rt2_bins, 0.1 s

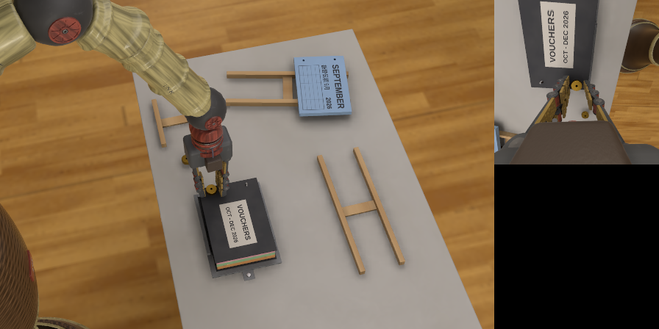R 599 117 72, -1 -1 -100, -100 -9 1, 31. Base. Camera 481 -736 1455, 13 54 -83, 97 -24 -1

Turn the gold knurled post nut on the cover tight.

0 128 128 128 129 127 171 195 128 128 128
